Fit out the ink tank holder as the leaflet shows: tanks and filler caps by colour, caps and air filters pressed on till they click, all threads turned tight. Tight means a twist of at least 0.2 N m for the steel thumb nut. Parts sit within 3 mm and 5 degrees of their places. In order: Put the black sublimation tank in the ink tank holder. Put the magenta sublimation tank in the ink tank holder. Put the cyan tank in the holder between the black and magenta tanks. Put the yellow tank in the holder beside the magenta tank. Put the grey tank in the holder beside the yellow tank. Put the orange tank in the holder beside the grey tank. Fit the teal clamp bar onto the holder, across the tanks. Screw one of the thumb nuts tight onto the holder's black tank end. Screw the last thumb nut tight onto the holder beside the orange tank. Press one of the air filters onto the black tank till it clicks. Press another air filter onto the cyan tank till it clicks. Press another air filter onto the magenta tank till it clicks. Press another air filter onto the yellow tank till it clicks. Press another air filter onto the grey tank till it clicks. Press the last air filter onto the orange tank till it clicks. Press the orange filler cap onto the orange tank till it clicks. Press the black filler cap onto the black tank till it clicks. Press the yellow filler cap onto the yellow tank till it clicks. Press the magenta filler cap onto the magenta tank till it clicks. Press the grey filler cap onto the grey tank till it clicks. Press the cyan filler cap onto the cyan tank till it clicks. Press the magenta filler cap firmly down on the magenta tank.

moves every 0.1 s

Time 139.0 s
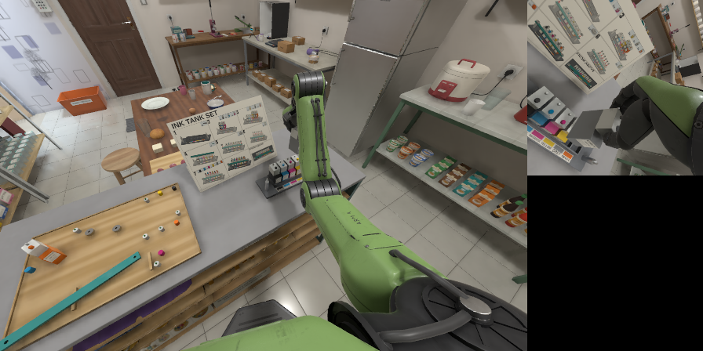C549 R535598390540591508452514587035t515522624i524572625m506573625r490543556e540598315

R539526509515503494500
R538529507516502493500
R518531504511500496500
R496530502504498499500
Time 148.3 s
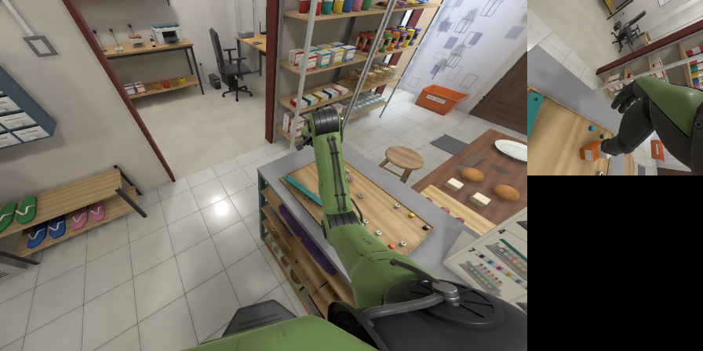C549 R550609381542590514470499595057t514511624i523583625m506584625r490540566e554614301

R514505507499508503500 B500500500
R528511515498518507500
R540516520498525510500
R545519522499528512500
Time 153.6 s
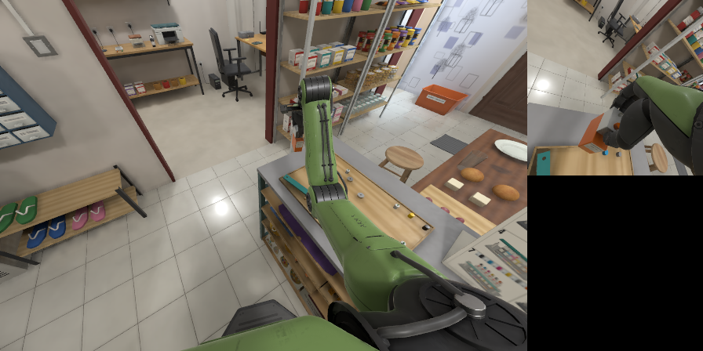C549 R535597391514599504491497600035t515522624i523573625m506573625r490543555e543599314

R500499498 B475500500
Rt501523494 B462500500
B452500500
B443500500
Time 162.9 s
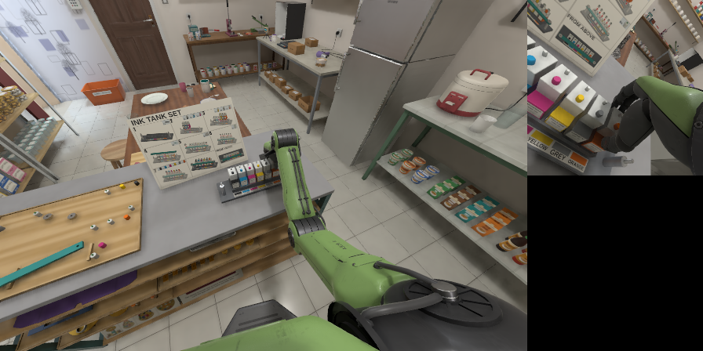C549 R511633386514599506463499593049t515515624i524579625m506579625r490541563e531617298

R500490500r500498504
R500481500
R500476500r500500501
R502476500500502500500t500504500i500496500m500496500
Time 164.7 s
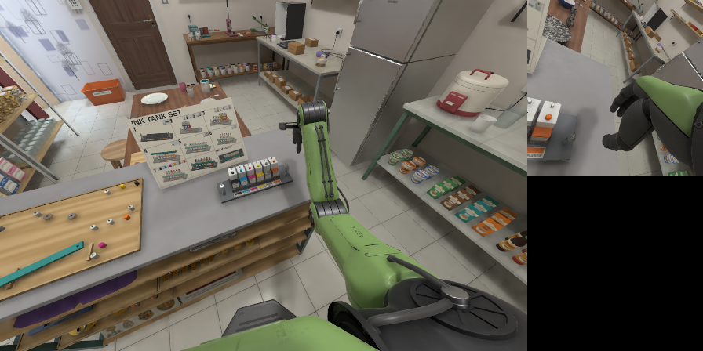C549 R536613388507600500503499600041t515519624i523575626m506575626r490540567e545608307

R500501500
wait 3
B500500501
B500500505
B500500511
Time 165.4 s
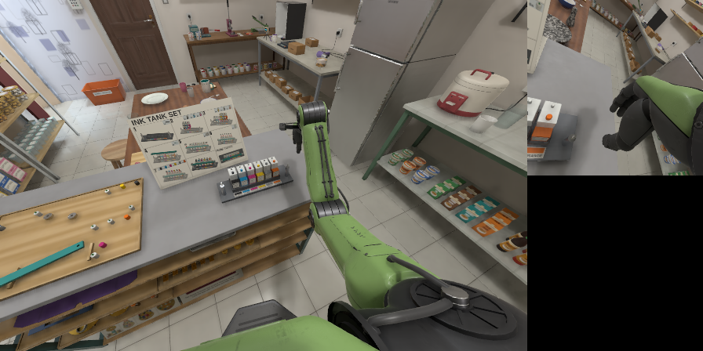C549 R536613388507600500503499600041t515519624i523575626m506575626r490540567e545609307

B500500518
B500500524
R499500500 B500500530
B500500536
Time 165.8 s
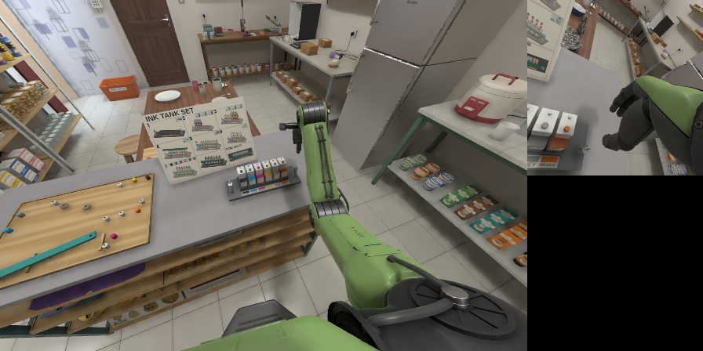C549 R535613388507600500503499600041t515519624i523575626m506575626r490540567e545609307

B500500542
R499500500 B500500547
B500500552
B500500556
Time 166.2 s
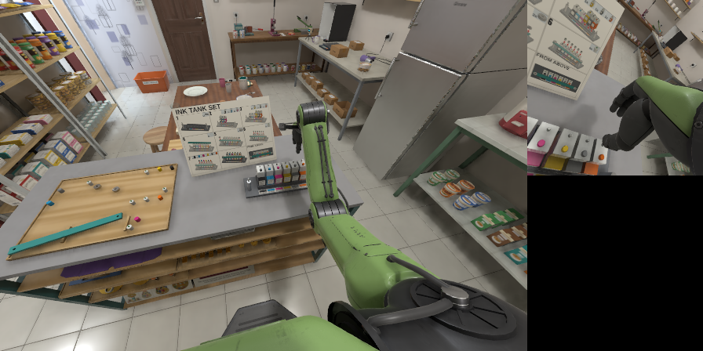C549 R535613388507600500503499600041t515519624i523575626m506575626r490540567e545609307

B500500561
B500500565
R499499500 B500500570
R499499500500499500500 B500500573
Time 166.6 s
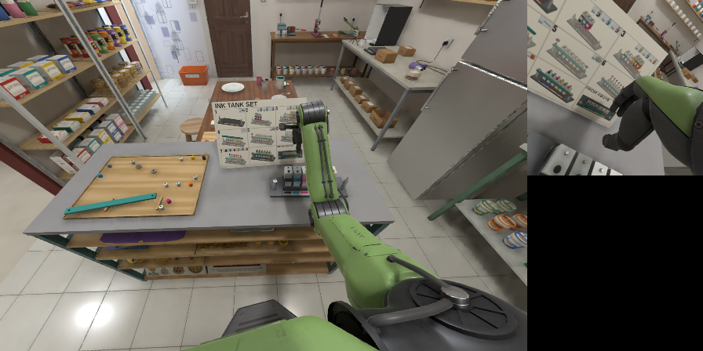C549 R535613388507600500503499600041t515519624i523575626m506575626r490540567e545609307

R499500500 B500500577
B500500580
B500500582
B500500584
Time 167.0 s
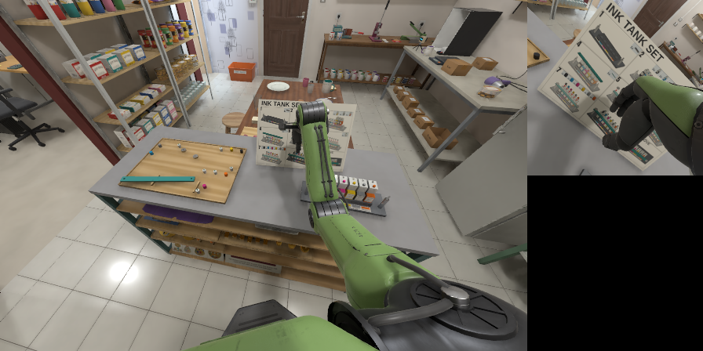C549 R535613388508600500502499600041t515519624i523575626m506575626r490540567e545609307

B500500586
B500500587
B500500588
B500500588
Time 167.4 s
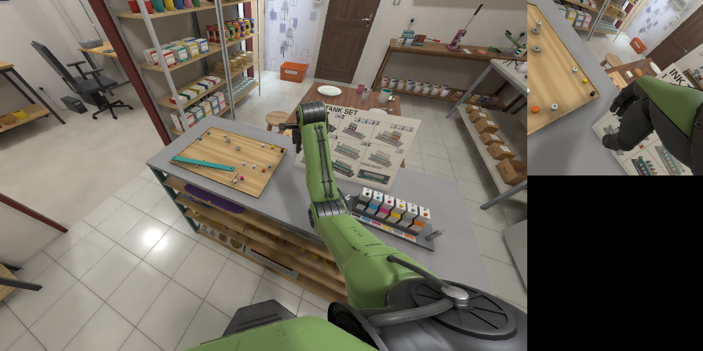C549 R535613388508600500502499600041t515519624i523575626m506575626r490540567e545609307

B500500588
B500500588
B500500587
B500500585
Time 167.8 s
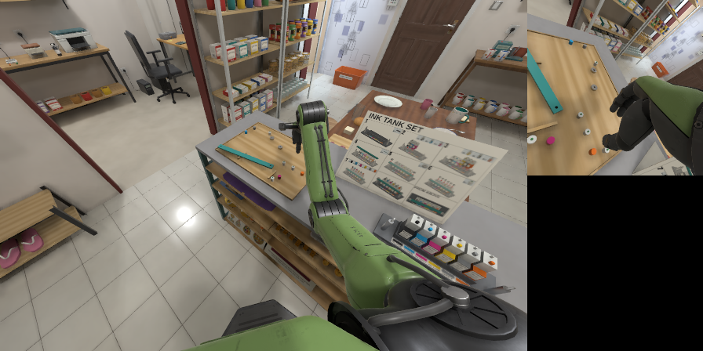C549 R535613388508600500502499600041t515519624i523575626m506575626r490540567e545609307

B500500584
B500500582
R499500500500500500500 B500500579
B500500575
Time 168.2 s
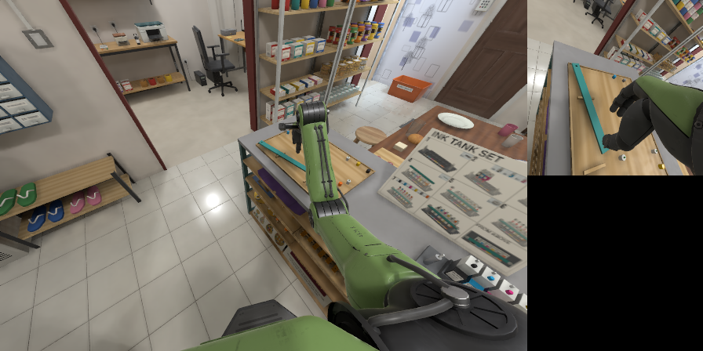C549 R535613388508600500502500600041t515519624i523575626m506575626r490540567e545609307

B500500572
R500499499 B500500569
B500500565
B500500560
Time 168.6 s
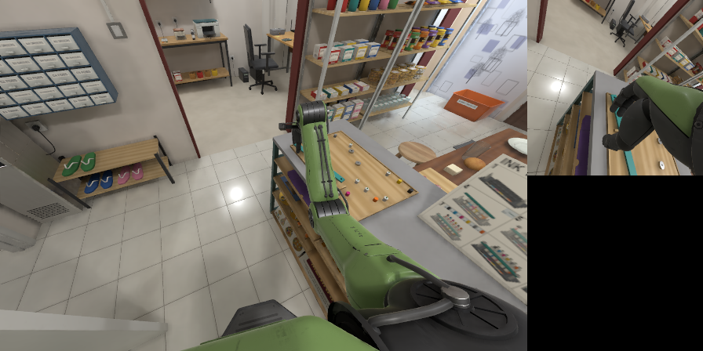C549 R535613388508600500502500600041t515519624i523575626m506575626r490540567e545608307

B500500556
R500500500 B500500551
B500500545
B500500539
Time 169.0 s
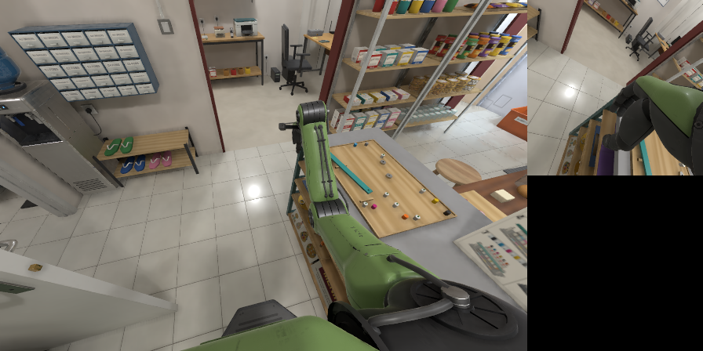C549 R535613388508600500502500600041t515519624i523575626m506575626r490540567e545608307

R501500500 B500500533
B500500528
B500500523
B500500517
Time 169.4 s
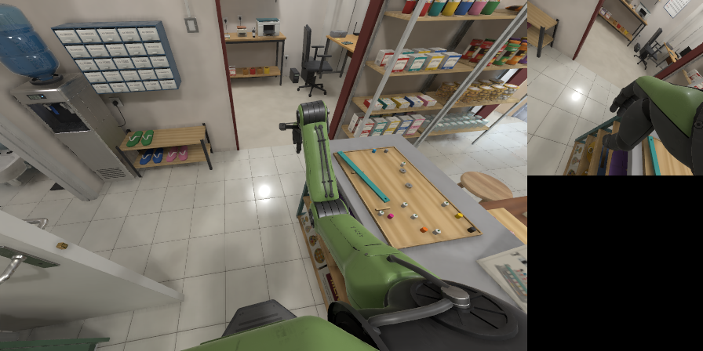C549 R535613388508600500503499600041t515519624i523575626m506575626r490540567e544609307

R501500499 B500500510
hold
hold
hold
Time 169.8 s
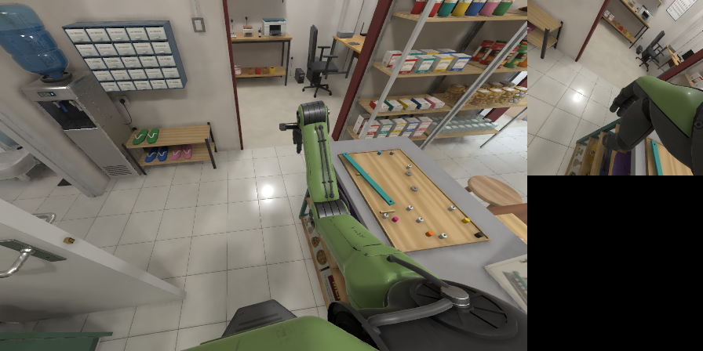C549 R536613388508600500503499600041t515519624i523575626m506575626r490540567e545609307

R516505500498507500500 B500500500
R534510500497514501500
R549514500496520501500
R557515499497522501500
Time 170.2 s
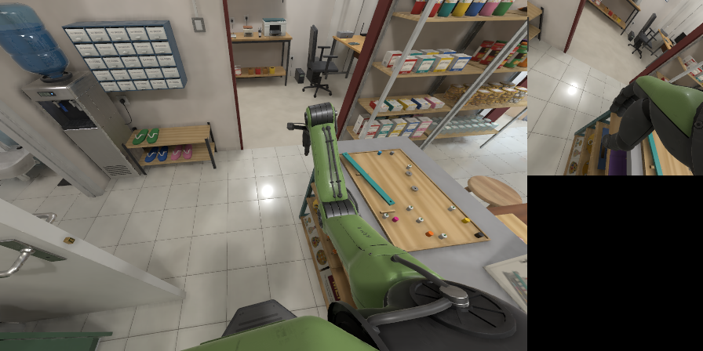C549 R548617388507600495520503598041t515519624i523575626m506575626r490540567e553608306

R560516498498523500500
R560516496498523500500
R560515495499524500500
R560514494501524500500
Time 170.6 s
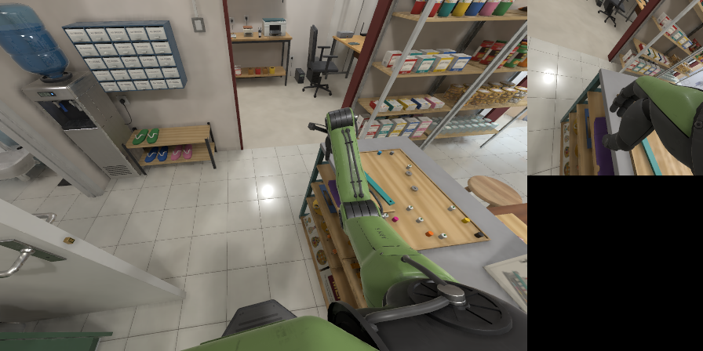C549 R573623386503599490552506585041t515519624i523575626m506575626r490540567e566606304

R560514493502524499500
R560515492503524499500
R560515491505524499500
R559515491506524499500
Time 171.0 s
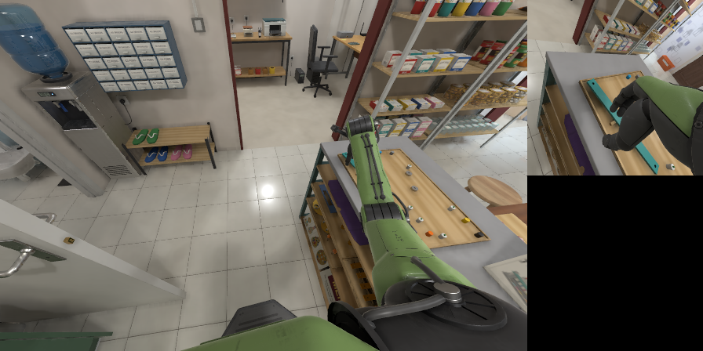C549 R598630384501600494579503562041t515519624i523575626m506575626r490540567e578604300

R555516490507524500500
R548517490508523500500
R532521491506515500500
R516524493
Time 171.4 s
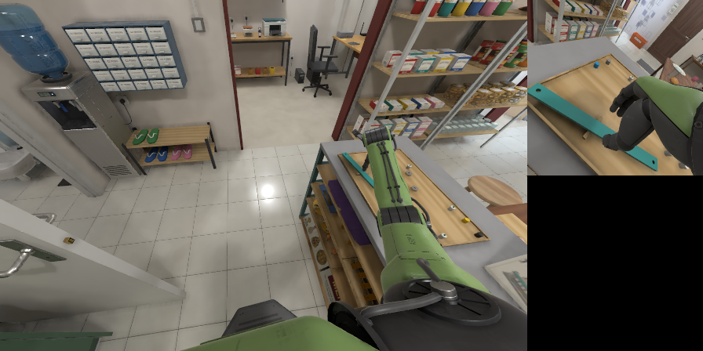C549 R616636381500600503593499537041t515519624i523575626m506575626r490540567e585602296

R505517496500501500500
hold
hold
hold
hold
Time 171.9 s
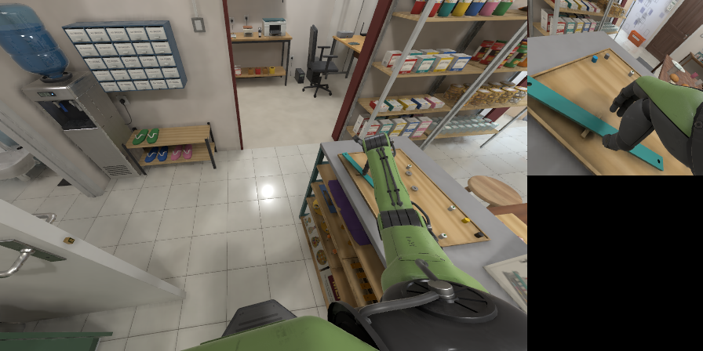C549 R619642379500600504594499534041t515519624i523575626m506575626r490540567e585603295

hold
R499499500
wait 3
R499508501
R499516502501500501500
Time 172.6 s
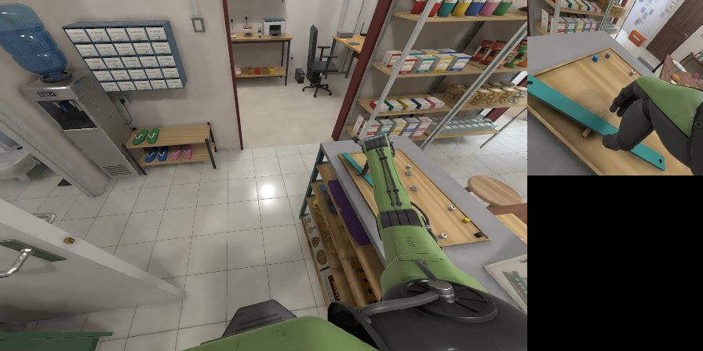C549 R618643380500600504594499535041t515519624i523575626m506575626r490540567e585603295

R500519501501500501500
R500517500
R500510500501500500500
hold
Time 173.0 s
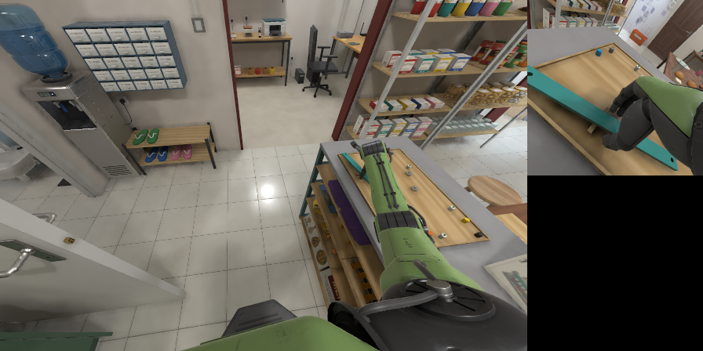C549 R618649380498600506594499535041t515519624i523575626m506575626r490540567e584605295

hold
R500502500t500505500m500495500
Rt500506500m500494500
Rm500494500
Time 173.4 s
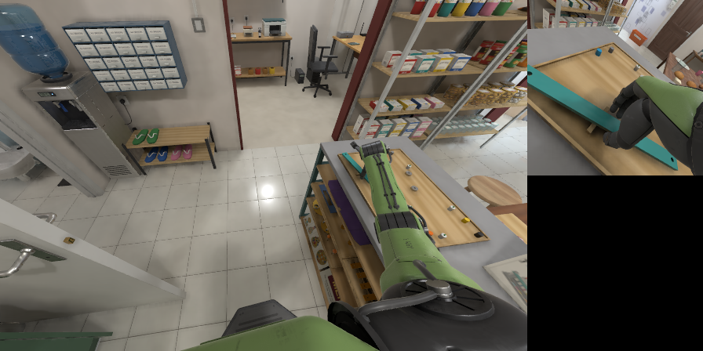C549 R618649380499600506594499535035t515522624i523574626m506571626r490540567e584605294

Rt500504500m500494500
Rt500504500m500494500
Rt500504500m500494500
Rt500504500m500494500
Rt500507498i500495499m500496498r500500499
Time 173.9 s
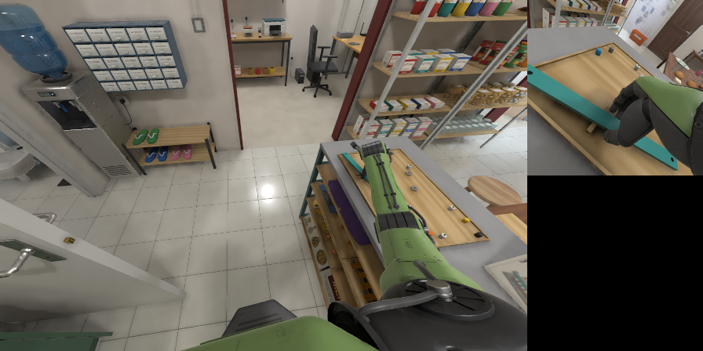C549 R618649380499600506594499535028t515526625i523574626m507564626r490540567e584605295

Rt501515495i500491498m499493496r500500497
Rt502522492i499488497m499489494
R500499501t501513496i500496499m499491496r500500497
R500494500t499508498i500499500r500500497
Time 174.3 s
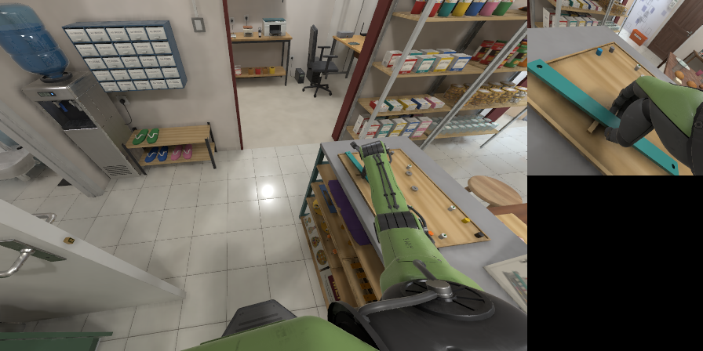C549 R618649380498600505594500535021t517530623i523568624m506565625r490540563e584605294

R500489500499500499500t499510497i500498500m500490496r500500497
R500486500t499511497r500500497
R499485501t499513497i500496500r500500497
R499485501499500500500t499515496i500495499m500488496
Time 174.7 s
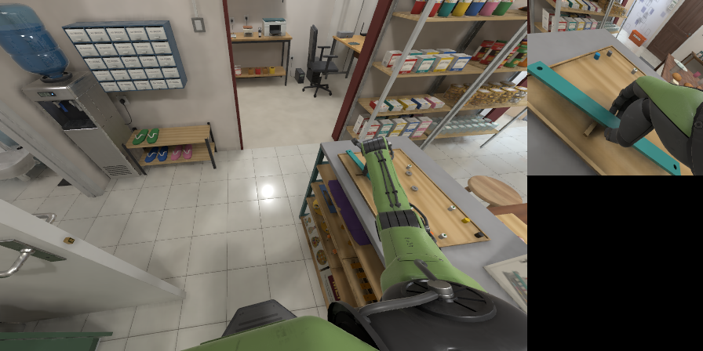C549 R618645380499600504594499535022t516530624i523567625m506565625r490540560e585604295

R500486500t499517495i500494499m500487495r500501497
R500491500499500500500t500519494i499494498m499486495
hold
Rr500501499
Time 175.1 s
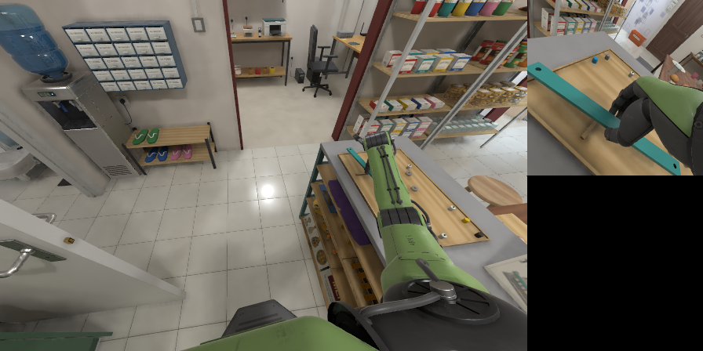C549 R618641380499600503594500535021t516530624i523567624m506564626r490541557e585602296

hold
R497498500500499500500
R486491501500496499500t499520493r500501499
R473483502500492499500
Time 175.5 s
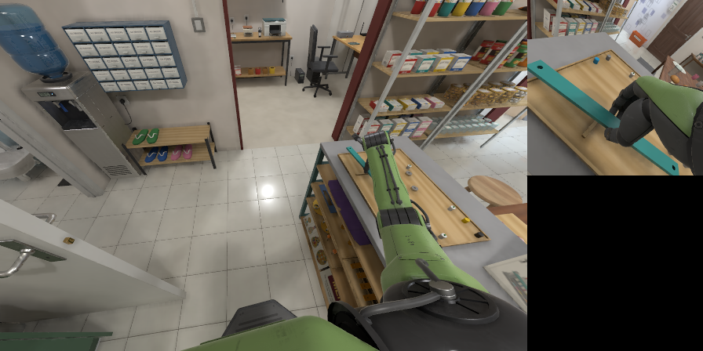C549 R616639380500600503593499537021t516530624i523567624m505564626r490542556e585603296

R462482502499488499500
R456485501498485499500
R454488500498484500500
R454490500498485500500
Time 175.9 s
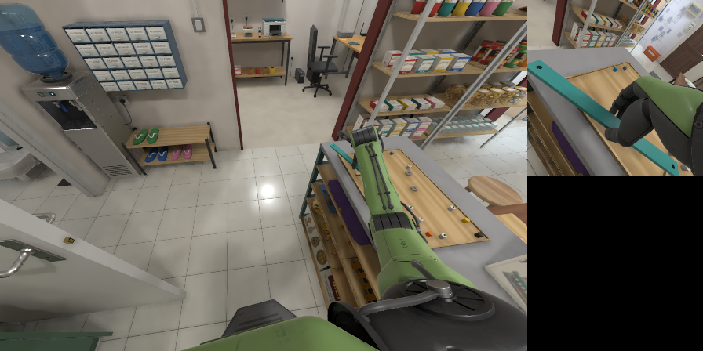C549 R599633380501600501584498555021t516530624i523567624m505564626r490543555e581607295

R454490499498484501500t499519494m500486494
R453491498498484501500
R452491498499484501500
R452491497500484501500
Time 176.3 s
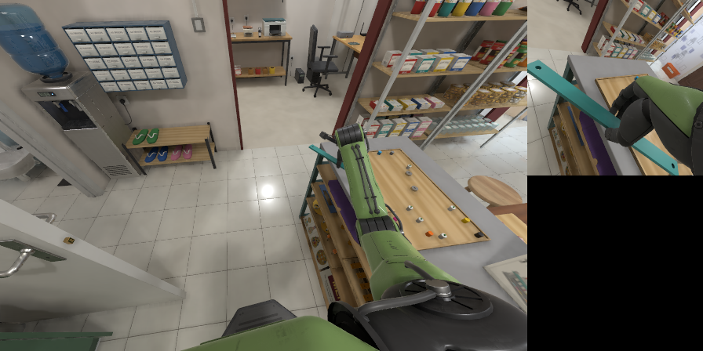C549 R582630379501600499571500570021t515530624i523567624m506564626r490543555e574612295

R453491496501484501500
R453491495501484501500
R455492495501485502500
R460492495502487502500
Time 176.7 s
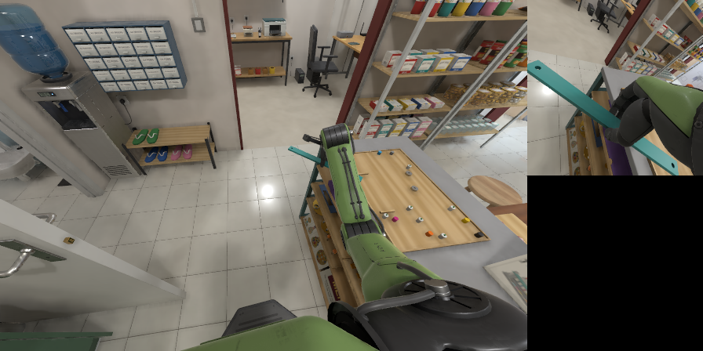C549 R561625377499600501551500586021t515530624i523567624m506564626r490543555e565616295

R475495497501492501500
R490498499
hold
hold
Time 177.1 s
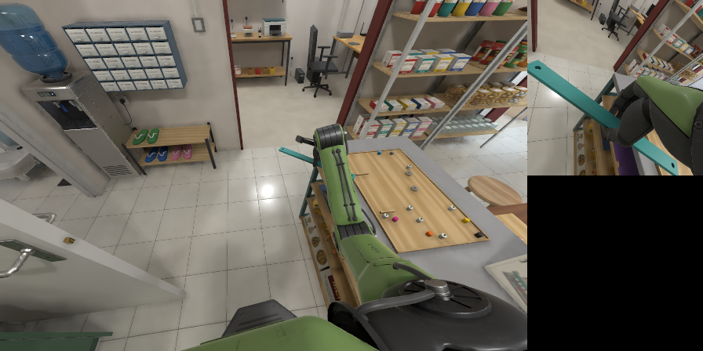C549 R554624377498600502544499590021t515530624i523566624m506564626r490543555e561617295

R499500500500500500500
hold
hold
R500500500
Rt498519494
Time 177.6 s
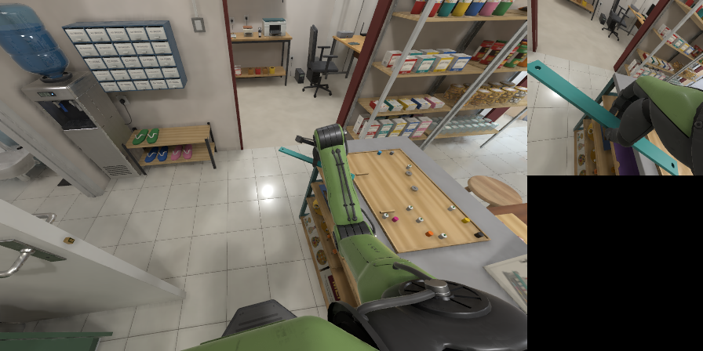C549 R554624377498600502544499590021t515530624i523566624m506564626r490543555e561617295

hold
hold
R499498500
R500491500e500491500
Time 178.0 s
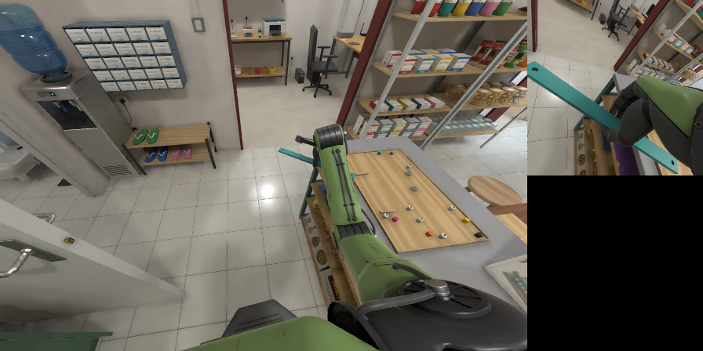C549 R554624377498600502544499590021t514529624i523566624m506564626r490543555e561617295

R500482500e500482500
R500475500e500477501
R499474499e500477502
R500475500e500478501
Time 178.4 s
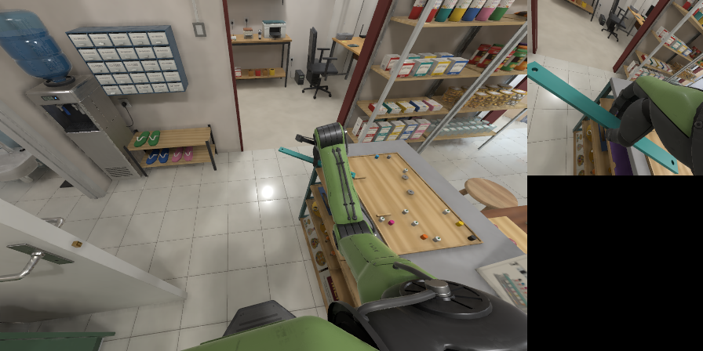C549 R554623377498600502544499590021t514529624i523566624m506564626r490543555e561617295

R500480501e500479499
R500487500e500483497
hold
hold
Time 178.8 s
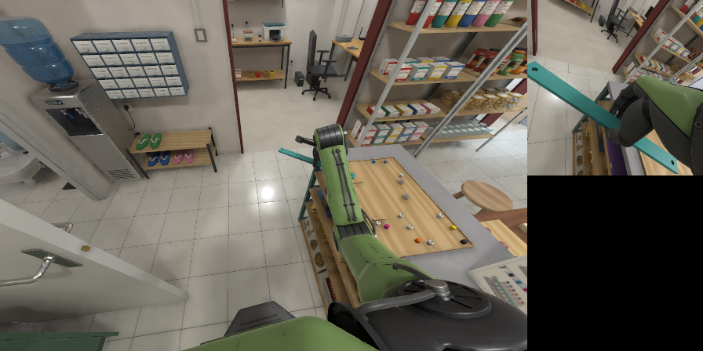C549 R554624377498600502544499590021t514529624i523566624m506564626r490543555e561617295

hold
hold
Rt501519494m500486493
B500500496
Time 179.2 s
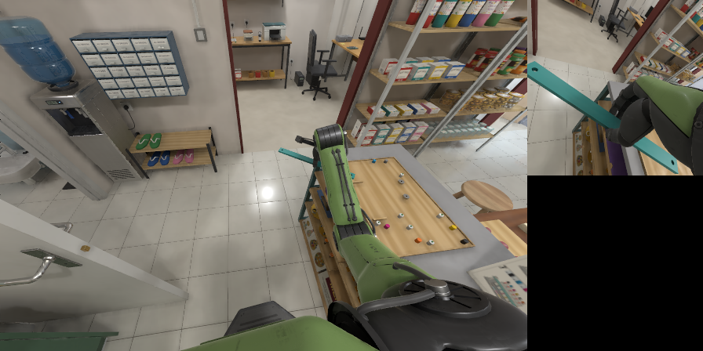C549 R554624377498600502544499590021t514529624i523566624m506564626r490543555e561617295

B500500485
B500500472
R501500500 B500500468
B500500478
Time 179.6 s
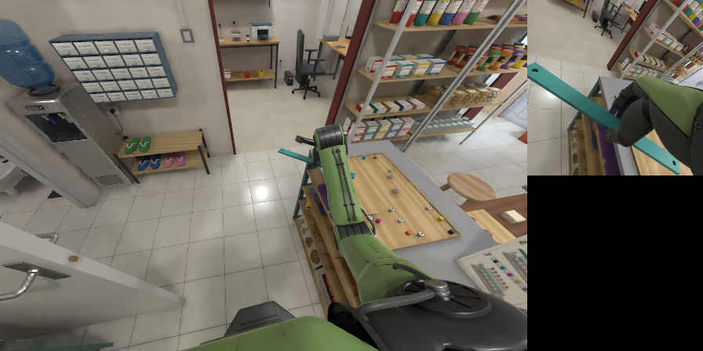C549 R554624377498600502544499590021t515529624i523566624m506564625r490543555e561617295

B495500492
B484500500
B469500502
B455500501
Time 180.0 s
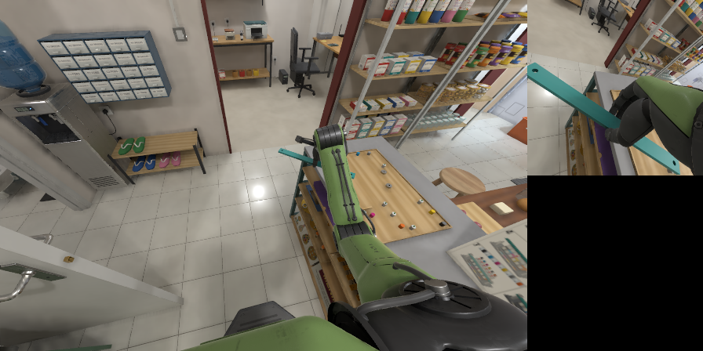C549 R555625376498600501544500590021t515529624i523566624m506564625r490543555e562617293

B446500501
B442500500
R499499499 B445500500
B451500500
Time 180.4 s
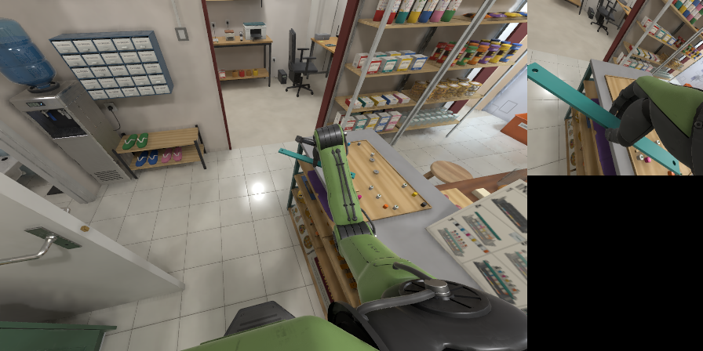C548 R554624377498600502544499590021t515529624i523566624m506564625r490543555e561617295

B463500501
B478500500
B493500499
B500500494
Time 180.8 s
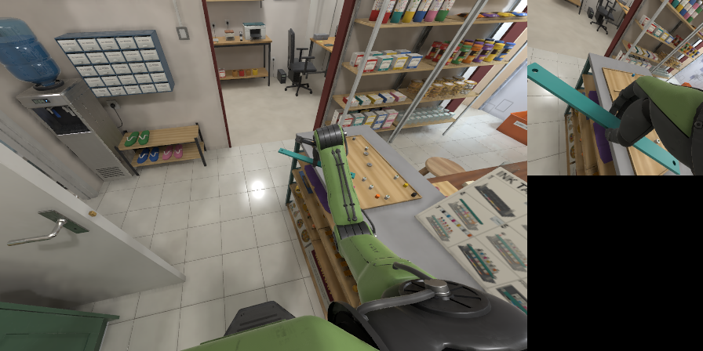C548 R554624377498600502544499590021t515529624i523566624m506564625r490543555e561618296

B501500486
B501500476
B500500468
R501498498 B500500461
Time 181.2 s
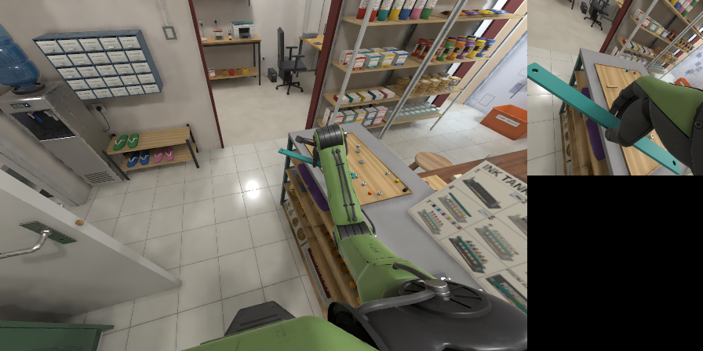C549 R554624377498600502544499590021t515529624i523566624m506564625r490543555e561617295

B500500455
R500500501 B500500448
B500500442
B500500436
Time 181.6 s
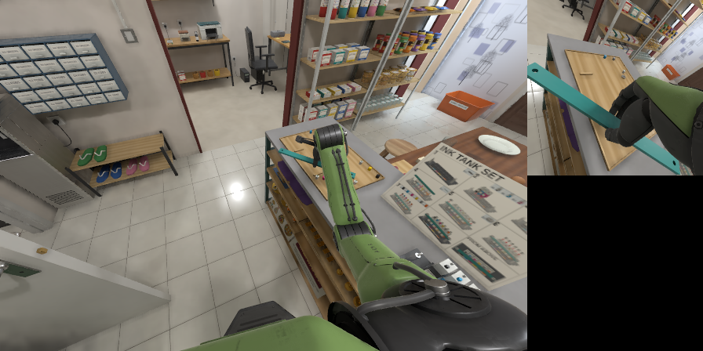C549 R555624377498600502544499590021t515529624i523566624m506564625r490543555e562617294

R501499499 B500500431
B500500426
R500500499 B500500422
R500500499 B500500419
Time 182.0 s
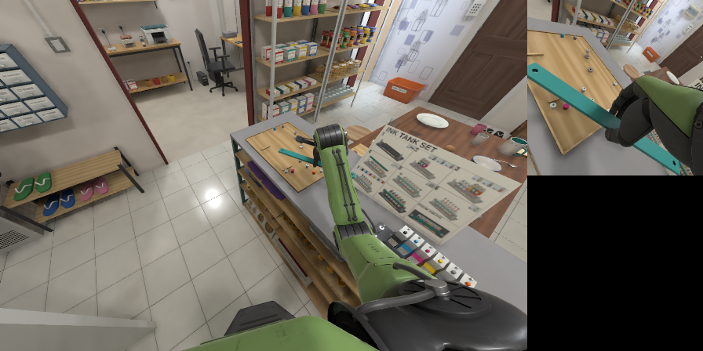C549 R555624377498600502544499590021t515529624i523566624m506564625r490543555e562617294

B500500416
B500500415
B500500414
B500500414
